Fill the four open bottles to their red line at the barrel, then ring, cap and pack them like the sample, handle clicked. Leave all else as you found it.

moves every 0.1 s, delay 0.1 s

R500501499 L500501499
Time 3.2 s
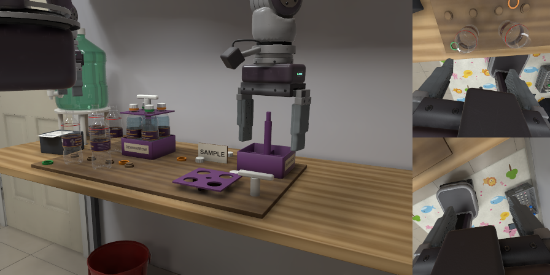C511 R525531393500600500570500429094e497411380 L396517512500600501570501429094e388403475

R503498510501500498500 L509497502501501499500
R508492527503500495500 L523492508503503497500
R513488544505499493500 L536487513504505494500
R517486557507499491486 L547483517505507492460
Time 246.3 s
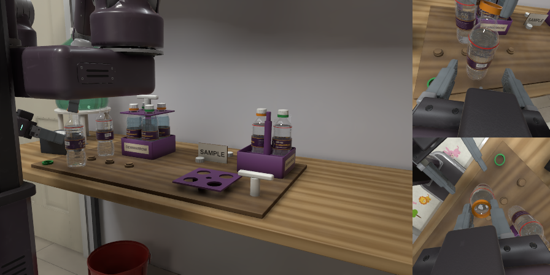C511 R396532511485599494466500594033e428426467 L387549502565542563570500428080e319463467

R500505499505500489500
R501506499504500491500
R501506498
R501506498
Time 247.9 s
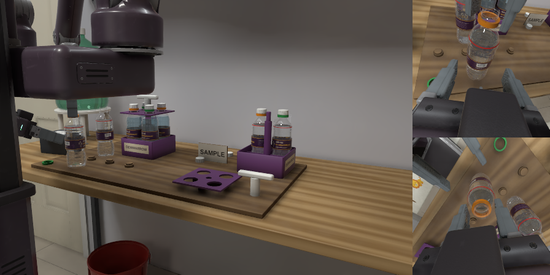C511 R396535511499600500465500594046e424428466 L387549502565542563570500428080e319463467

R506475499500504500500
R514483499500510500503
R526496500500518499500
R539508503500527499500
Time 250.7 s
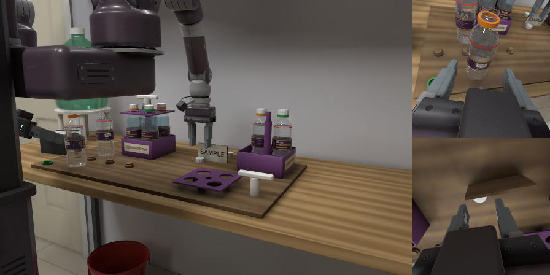C511 R494566525500600499586500450049e482453482 L387549502565543563570500428080e318463467

R499520499
R500514498501500500500
R500508498
R500505498
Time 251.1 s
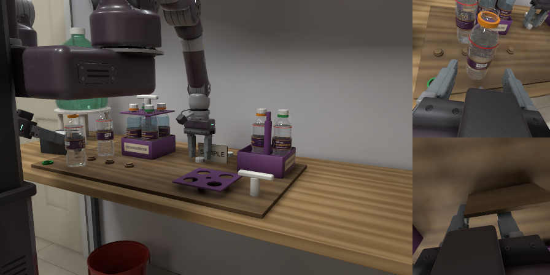C511 R494574525500600500587500450049e482459483 L387549502565542563570500428080e318463466

hold
hold
R500499497501500500476
R500500497
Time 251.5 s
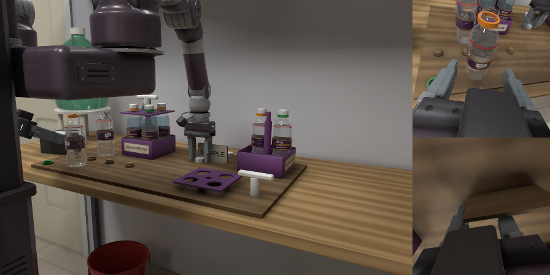C511 R494575526500600500587500450049e482459483 L387549502565542563570500428080e318463467

R500501498500500500500
hold
hold
R500500498500500500493
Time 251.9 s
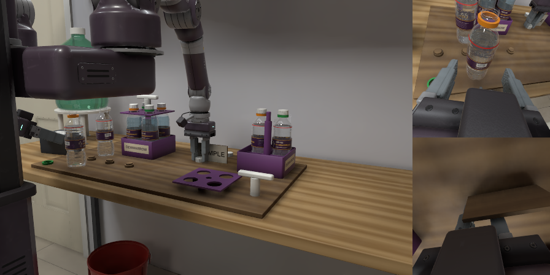C511 R494575526500600500587500450030e482459483 L387549502565542563570500428080e318463467

R500500497500500500504
hold
hold
hold
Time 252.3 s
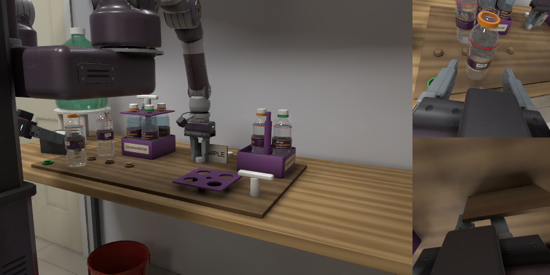C511 R494575525500600500587500450030e482459483 L387549502565542563570500428080e318463467

hold
R500482498
R499465497
R497459497500498500500
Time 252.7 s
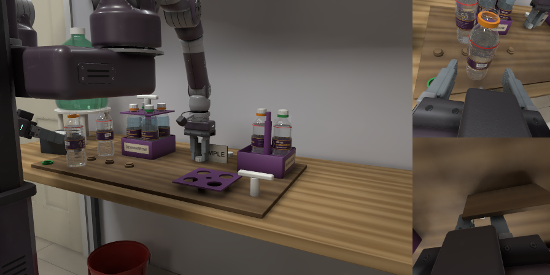C511 R494570526501600501587500450030e482452482 L387549502565542563570500428080e318463467

R494462496500494500500
R488472495499486500500
R480482495499476500500
R469484494499465500500
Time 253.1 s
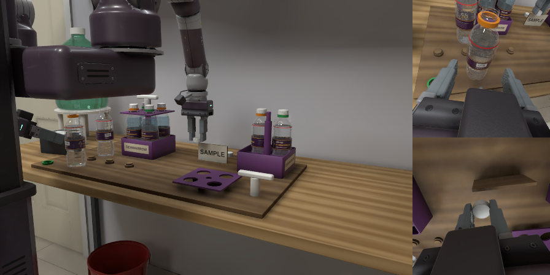C511 R490556524501600501594500465030e478440479 L387549502565542563570500428080e318463467

R461482493500456500500
R456481491500451500500
R454479490499448500500
R453479490499446500500
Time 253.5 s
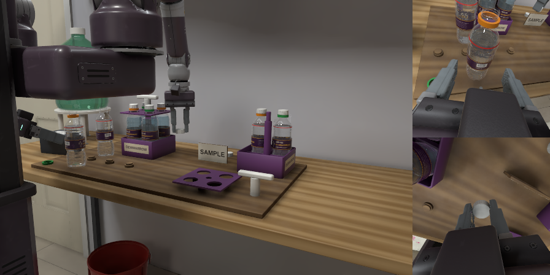C511 R473547522501600501595499532030e466431477 L387549502565542563570500428080e318463467

R452479490499445500500
R452479490499446500500
R453479491499446500500
R453479491499446500500
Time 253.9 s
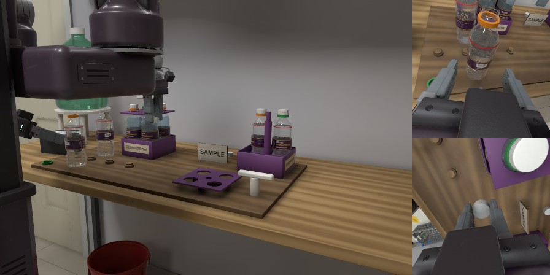C511 R452538519501600501541499591030e454423472 L387549502565542563570500428080e318463467

R453479490499446501500
R453479490499446501500
R452478491500446500500
R452479491500446500500
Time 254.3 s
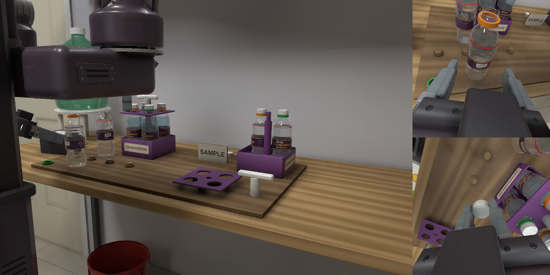C511 R432528516501600501460500592030e443418466 L387549502565542563570500428080e319463467

R453481491499446500500
R456488492499449501500
R458495494499452501500
R461502496500456501500
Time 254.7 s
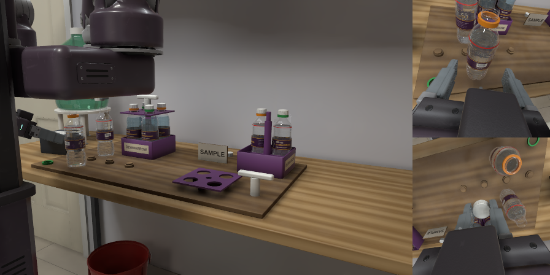C511 R412522513501600500407501536030e433418463 L387549502565542563570500428080e319463467

R464507497500460501500
R470508497500467501500
R478508497500475500500
R488505498501487501500
